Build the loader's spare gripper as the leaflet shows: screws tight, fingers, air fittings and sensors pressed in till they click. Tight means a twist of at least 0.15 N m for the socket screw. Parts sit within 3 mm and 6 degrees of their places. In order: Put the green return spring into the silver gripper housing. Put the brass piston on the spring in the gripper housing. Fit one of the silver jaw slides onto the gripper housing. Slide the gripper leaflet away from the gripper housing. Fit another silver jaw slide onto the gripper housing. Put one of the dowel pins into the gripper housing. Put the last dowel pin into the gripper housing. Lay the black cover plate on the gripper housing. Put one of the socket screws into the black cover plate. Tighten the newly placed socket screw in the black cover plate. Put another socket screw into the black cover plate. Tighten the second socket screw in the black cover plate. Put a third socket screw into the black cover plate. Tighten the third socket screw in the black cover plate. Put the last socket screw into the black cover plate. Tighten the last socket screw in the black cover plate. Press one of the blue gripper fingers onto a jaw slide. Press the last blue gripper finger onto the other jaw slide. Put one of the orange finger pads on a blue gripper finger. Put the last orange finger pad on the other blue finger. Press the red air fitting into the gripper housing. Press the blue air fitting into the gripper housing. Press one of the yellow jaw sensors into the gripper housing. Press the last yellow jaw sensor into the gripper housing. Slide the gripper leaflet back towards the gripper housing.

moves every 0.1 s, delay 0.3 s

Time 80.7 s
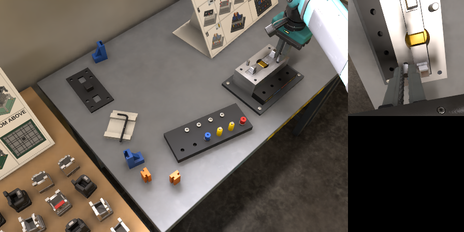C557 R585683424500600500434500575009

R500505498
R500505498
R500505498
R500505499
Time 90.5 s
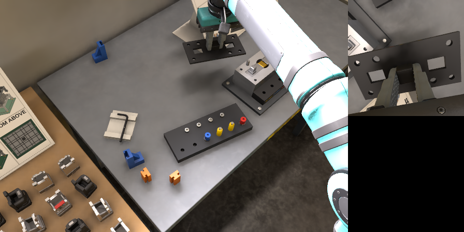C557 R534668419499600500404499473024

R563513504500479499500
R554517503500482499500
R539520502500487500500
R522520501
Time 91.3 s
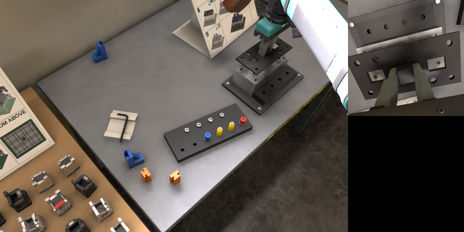C557 R572678422499600499425499434024

hold
hold
hold
hold
R501498499
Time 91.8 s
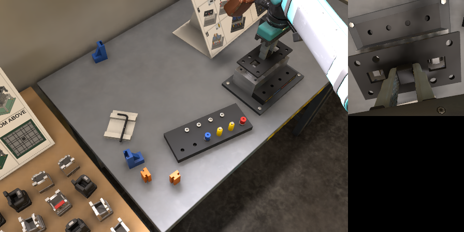C557 R573679422499600499425499434024

R501500499
R501502499
R501503499
R500504498
R500504498
R500505498
R500505499
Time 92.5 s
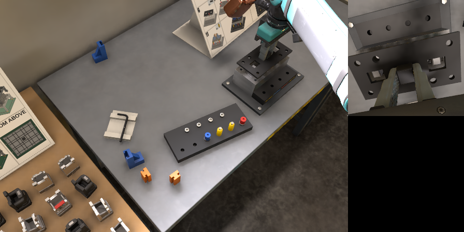C557 R573681423499600499425499434024

R501505499
R501505499
R500504498
R500504498
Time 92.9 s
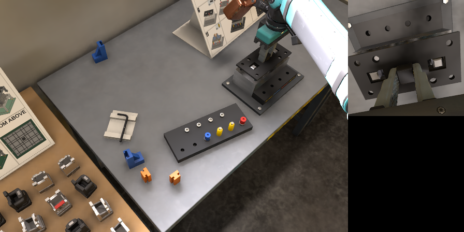C557 R573683422499600499425499434024

R500504499
R500505499
R500504499
hold
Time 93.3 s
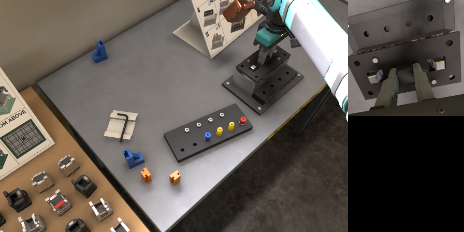C557 R573685422499600499425499434024

hold
hold
R501499499500500500510
R501499499500500500508
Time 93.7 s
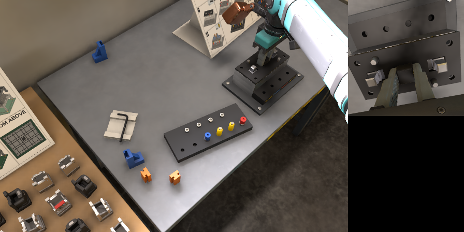C557 R573687422500600499425499434024

hold
R500499498
R500497498
R500488498
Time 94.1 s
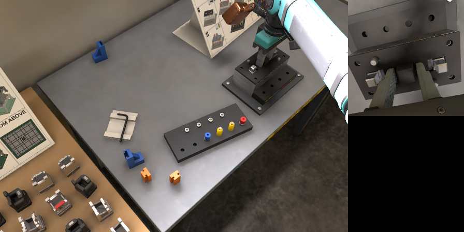C557 R573687422500600500425499434032

R500478499
R500472498
R498471496500498500500
R492476489500491500500
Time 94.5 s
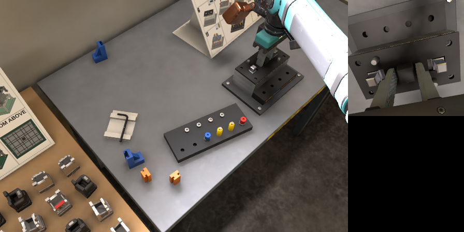C557 R573684422500600499425499434032

R483481479500482500500
R472487466500470500500
R463490454500461500500
R458494448500454500500
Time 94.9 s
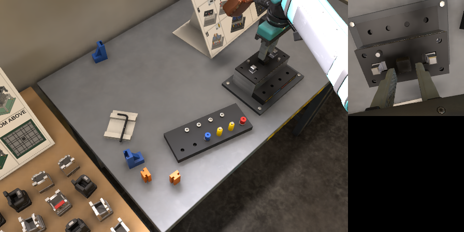C557 R572677421500600499429499430032

R456496445500452500500
R456500445499451501500
R456505445499452501500
R458512448499454501500
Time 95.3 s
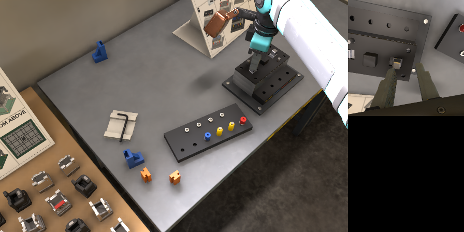C557 R560675407500600500465500406032

R461520452500458500500
R469529462500467500500
R478535472499477500500
R488534484499487501500
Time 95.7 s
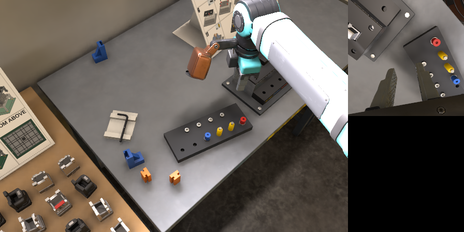C557 R545678388501600500524500403032

R495527491
R498515496500498501500
hold
hold
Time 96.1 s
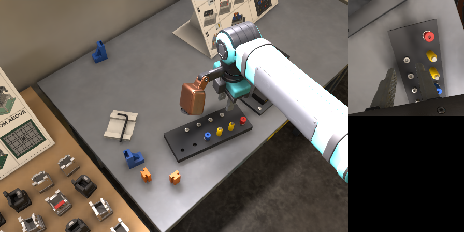C557 R539688381501600499544499410032

hold
hold
R500506498500500500494
R500514499
R500522499
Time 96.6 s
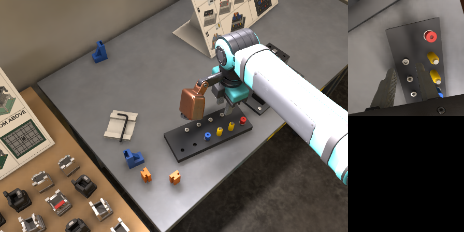C557 R539691381500600499545499411032

R500524499
R500521499
R500517498
hold
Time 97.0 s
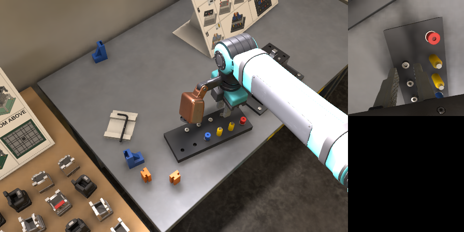C557 R539697381500600499545499411026

hold
R501500499
hold
hold
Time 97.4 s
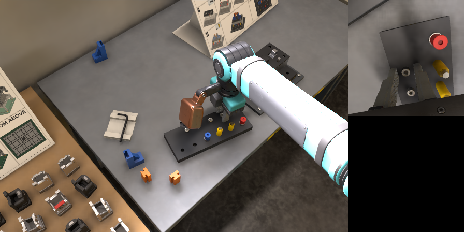C557 R538701381500600499545499411026

R500499499500500500474
hold
hold
hold
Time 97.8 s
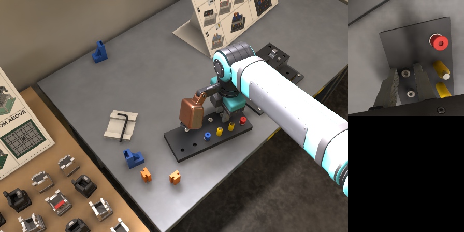C557 R539701381500600499545499411020

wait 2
R500493498
R500484498
R501469500500498500500
R504455502500496500500
R509448507500490500500
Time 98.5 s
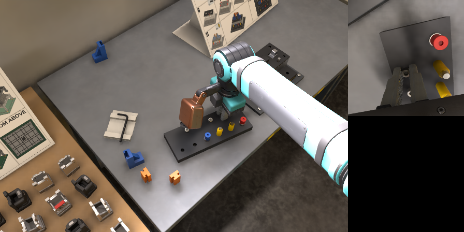C557 R539701381500600499545499411012

R515449512500482500500
R523459519500473500500
R530470526500465499500
R534482531500459499500
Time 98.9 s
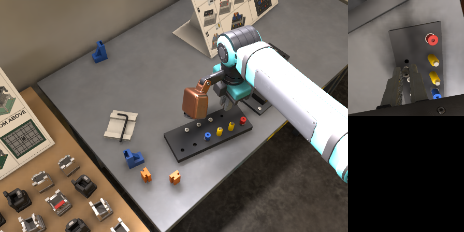C557 R541685383500600499553499415012

R537490533501455499500
R537496533501454500500
R537500532501455500500
R534503530500460499500
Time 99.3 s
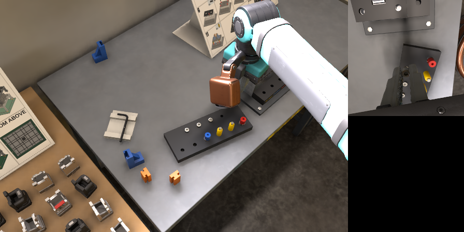C557 R549678391500600499580499440012

R528507525500466499500
R520509518501476499500
R512511510501486499500
R506510503
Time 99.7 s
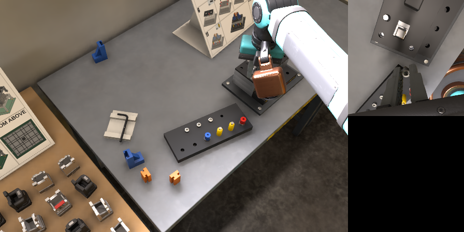C557 R561678402500600499599500486012

R502506500500498500500
R501502499500499500500
R500499499
hold
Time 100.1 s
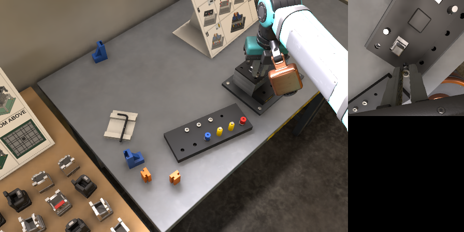C557 R565682405501600500600499503012

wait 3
R500500499
R500501499
R501503499
R501504499
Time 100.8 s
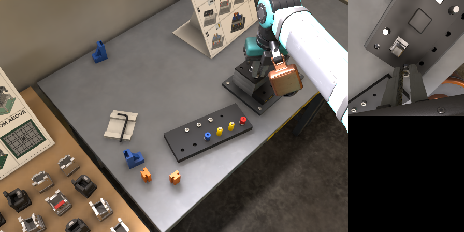C557 R565683405501600500600499503012

R501504498
R500504498
R500504498
R500504499
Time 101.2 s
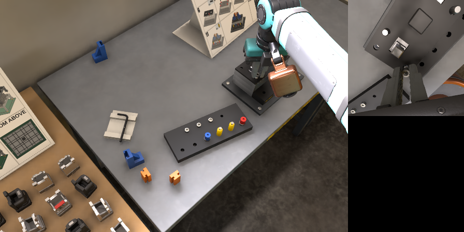C557 R565684406501600500600499503012

R500503499
hold
hold
R501500499500510500500
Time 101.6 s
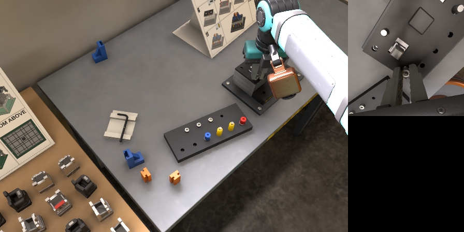C557 R565686406501600500600499503012

R501500499500522500500
R501500499500541500500
R501500498500556500500
R501500498500566500500
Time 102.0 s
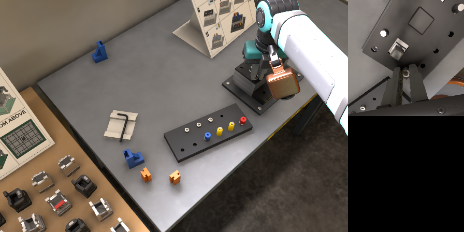C557 R565686406501600500600499499012

R500500498500571500500
R500500498500572500500
R500500498500572500500
R500500499500572500500
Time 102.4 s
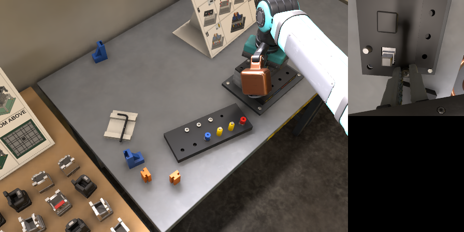C557 R565686405501600499581499442012

R500500499500572500500
R500500499500572500500
R500500499501572500500
R500500499501572500500
